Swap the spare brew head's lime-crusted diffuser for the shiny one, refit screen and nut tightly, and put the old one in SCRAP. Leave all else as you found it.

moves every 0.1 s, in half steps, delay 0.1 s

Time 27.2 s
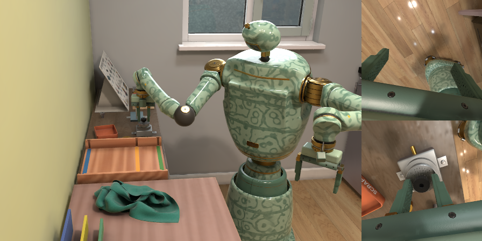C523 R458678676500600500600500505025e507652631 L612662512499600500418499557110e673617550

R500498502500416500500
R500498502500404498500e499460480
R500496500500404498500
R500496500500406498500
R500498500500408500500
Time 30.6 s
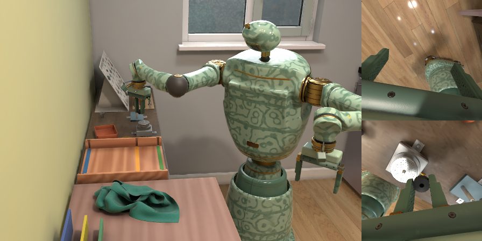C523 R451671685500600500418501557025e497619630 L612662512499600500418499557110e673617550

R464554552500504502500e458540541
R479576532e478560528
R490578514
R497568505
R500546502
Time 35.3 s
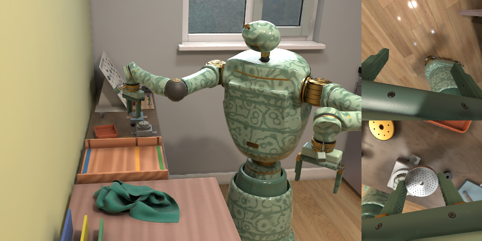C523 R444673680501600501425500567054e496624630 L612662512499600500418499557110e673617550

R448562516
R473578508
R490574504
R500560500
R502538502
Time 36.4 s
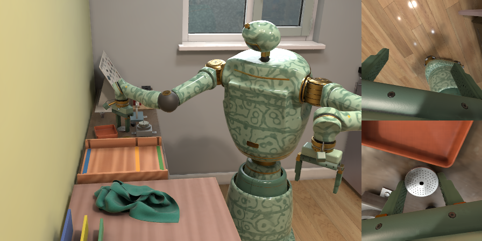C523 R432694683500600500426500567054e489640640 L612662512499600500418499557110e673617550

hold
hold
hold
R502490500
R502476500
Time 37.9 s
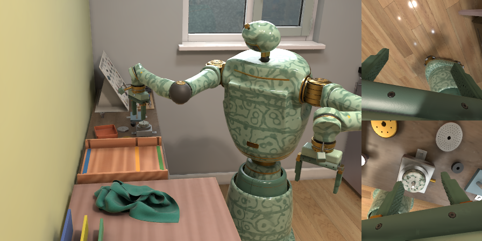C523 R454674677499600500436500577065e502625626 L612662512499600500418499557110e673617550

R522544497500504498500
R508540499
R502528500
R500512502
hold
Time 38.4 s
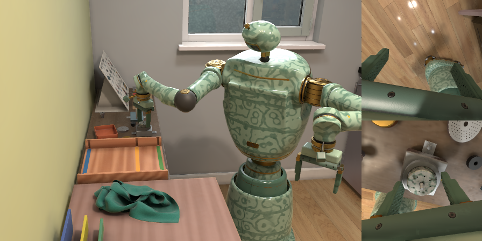C523 R458683676500600500438500579065e508633624 L612662512499600500418499557110e673617550

hold
hold
R500498500500500500460
R500498500500500500460
R500500500500500500460
R500500502500500500490
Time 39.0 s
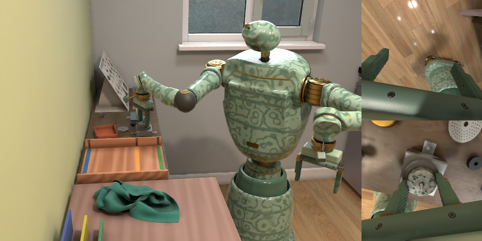C523 R458683676500600500438500579047e508633624 L612662512499600500418499557110e673617550

R500492502500500500490
R500476502500500500490
R500454500
R500432500
R492430499
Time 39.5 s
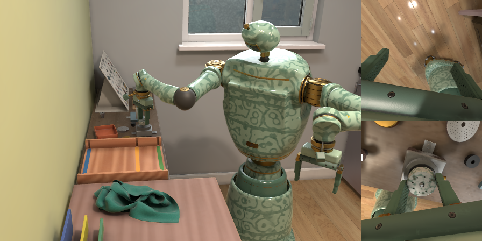C523 R458679676501600500438500579048e507630623 L611662512499600500418500557110e673617550

R477434498
R452458492
R423498486
R404514485
R396512484e446516541
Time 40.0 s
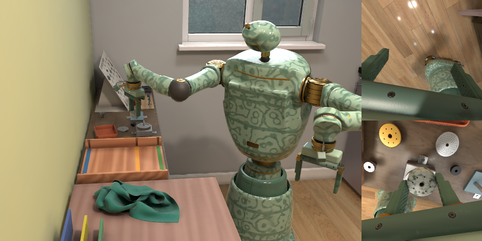C523 R446669674501600500438500579048e501622626 L612662512499600500418499557110e673617550

R396508484e445512547
R398508482e444514554
R404516483
R417532487
R442540491
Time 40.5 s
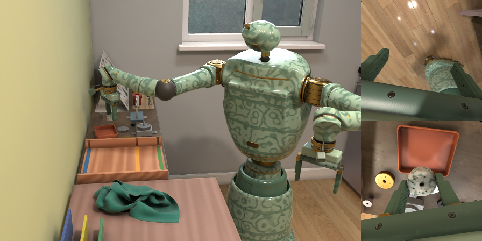C523 R419673669501600501438500579048e486627640 L612662512499600500418499557110e673617550

R473540496
R494528499
R500512500498500502500
hold
hold
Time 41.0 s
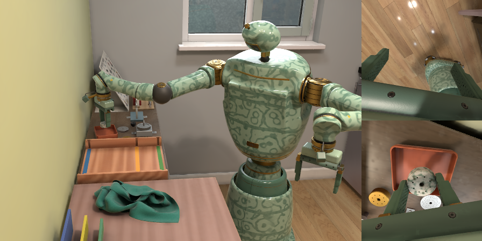C523 R413681668500600500438500579048e482633647 L612662512499600500418499557110e673617550

R500510502
R500524502
R500540502
R500546502
R502536502
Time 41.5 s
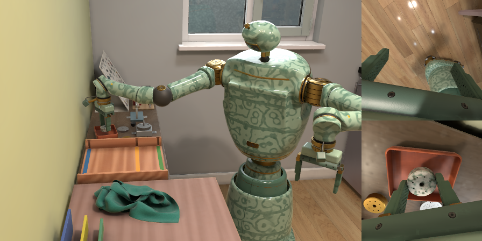C523 R413688668500600500438500579048e482636647 L612662512499600500418499557110e673617550

R502520502
R502508500
R500500500
hold
hold
R500500502500500500512
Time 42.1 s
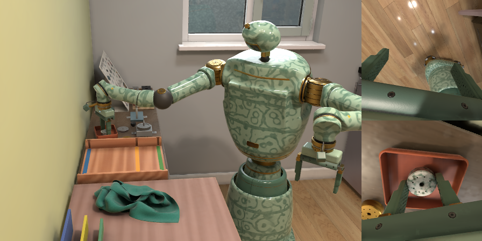C523 R413692668500600500438500579048e483640648 L612662512499600500418499557110e673617550

hold
hold
hold
R502492500
R502480500
R500456500
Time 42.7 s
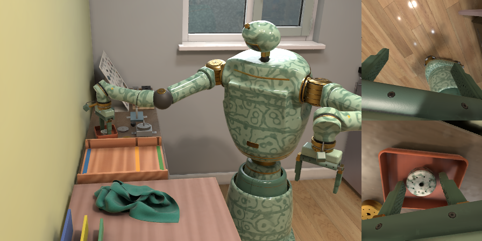C523 R413691669500600500438500579060e483640648 L612662512499600500418499557110e673617550

R502430500
R513426494500502500504
R531438481500504500500
R551460467500506500500
R570482458500510500500
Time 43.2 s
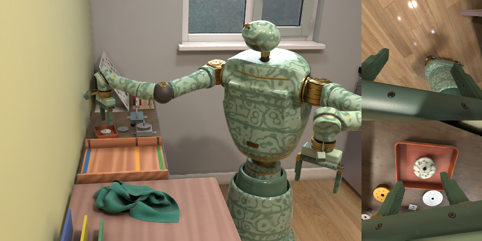C523 R416676667499600500439500580064e484631643 L612662512499600500418500557110e673617550

R581496452500512498500e570498432
R585504450502512498500e577502437
R576518455502510498500
R557540466500506498500
R535550480500504498500
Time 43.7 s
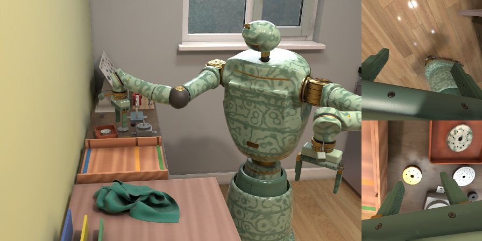C523 R436675654499600500447499585064e502632627 L612662512499600500418499557110e673617550

R517544491
R506526499
R502512502
hold
hold
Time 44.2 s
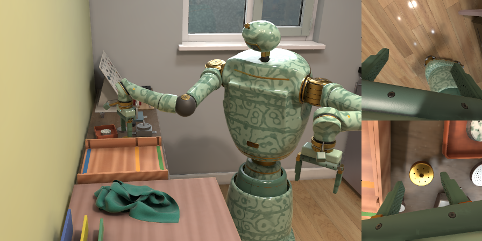C523 R441684652500600500449500586064e508639625 L612662512499600500418499557110e673617550

hold
R500506500
R500516500
R498528502
R498532500
R500530500
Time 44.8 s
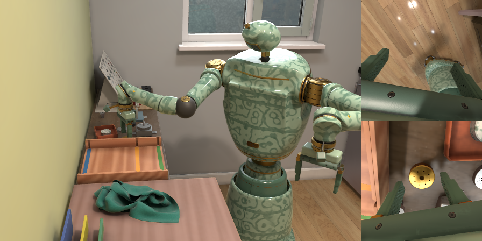C523 R441688652500600500449500586064e508642626 L612662512499600500418499557110e673617550

R502520500
R502510502
R500502502
hold
hold
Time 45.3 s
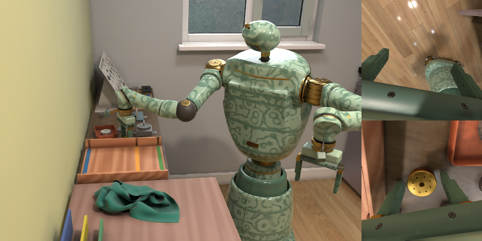C523 R441693652500600500449500586064e508645627 L612662512499600500418499557110e673617550

R500498500500500500460
R500498500500500500460
R500500502500500500460
R500500502500500500490
R500496502500500500490
R500484500500500500490
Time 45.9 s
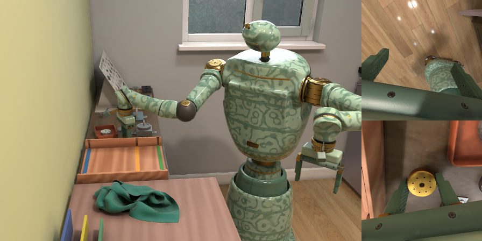C523 R441693652500600500449500586048e508645627 L612662512499600500418499557110e673617550

R502466500
R502438502
R505416507
R518420523500494500500
R534438545500490500500
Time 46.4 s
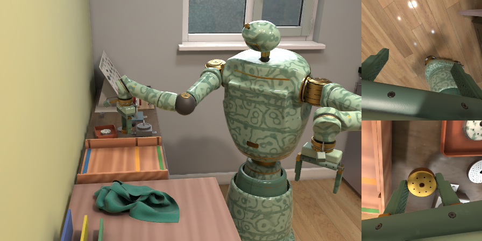C523 R441679653500600500448500586048e507637625 L612662512499600500418499557110e673617550

R547464565500486500500e506452489
R555486578500482498500
R557496580502480498500
R552498573502484500500
R539502551502488500500
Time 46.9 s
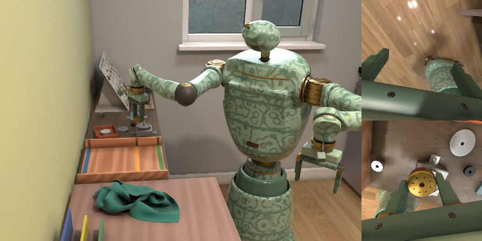C523 R454673670500600499436500577048e508626623 L612662512499600500418499557110e673617550

R523506529
R508504513
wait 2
R502498502
R500500502
R500504502
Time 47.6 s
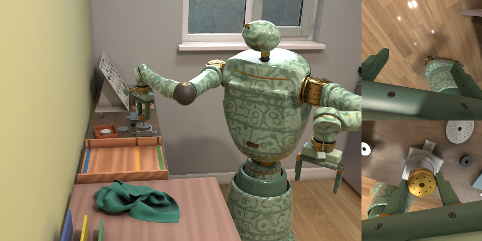C523 R458674676500600500433500574048e507625623 L612662512499600500418499557110e673617550

R500510500
R500512500
R500510500
hold
R502500502
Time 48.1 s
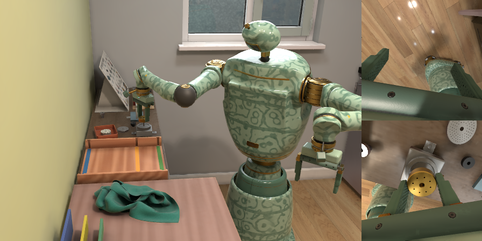C523 R458677676500600500433500574048e507628623 L612662512499600500418499557110e673617550

hold
hold
R500512500
R500526502
R500530502
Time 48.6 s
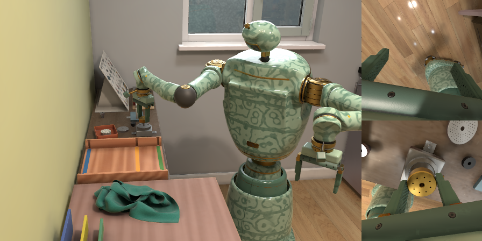C523 R458678676500600500433500574048e508629623 L612662512499600500418499557110e673617550

R500524502
hold
R502502500
hold
hold
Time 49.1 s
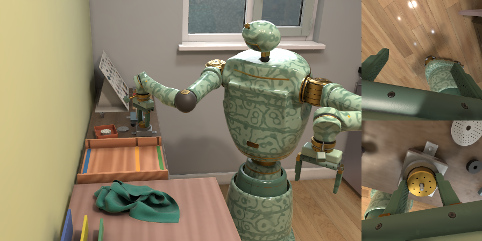C523 R458683676500600500433500574048e508633624 L612662512499600500418499557110e673617550

R500500502500498500515
hold
hold
hold
R500496500
R500484500
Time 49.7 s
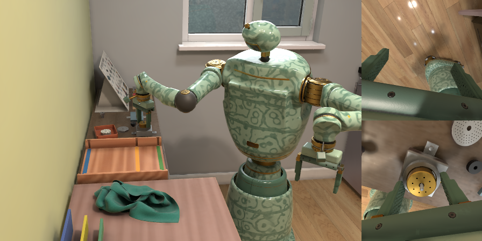C523 R458683676500600500433500574063e508633624 L612662512499600500418499557110e673617550

R498470500
R490458504e486458502
R477456508500500500508
R450472516
R423490523
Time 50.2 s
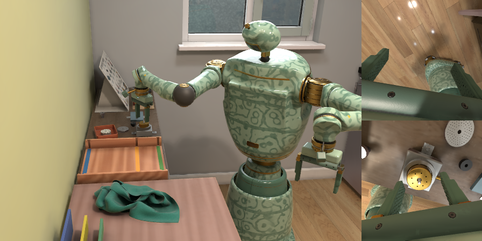C523 R456675677500600500433500574068e505626624 L612662512499600500418499557110e673617550

R407502527
R409510527
R429534522
R454554514
R477554508
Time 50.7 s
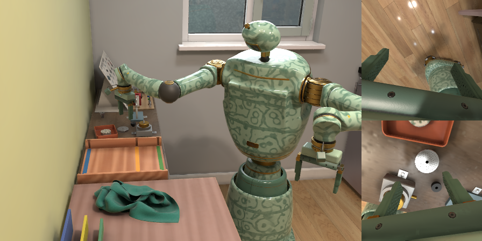C523 R435677683501600501433500574071e490629637 L612662512499600500418499557110e673617550

R494540503
R502522502
hold
hold
R500500500
